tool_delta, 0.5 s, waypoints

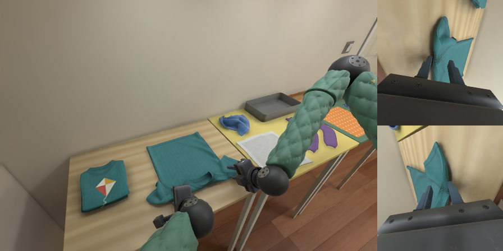R 186 584 467, -32 66 68, 46 74 -50, 38. L -44 584 357, -33 66 68, -10 -74 67, 39. Base. Camera 1464, 0 60 80, 100 -1 0

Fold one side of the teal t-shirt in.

R505476434455497526500 L505524434545497474500 B500500500
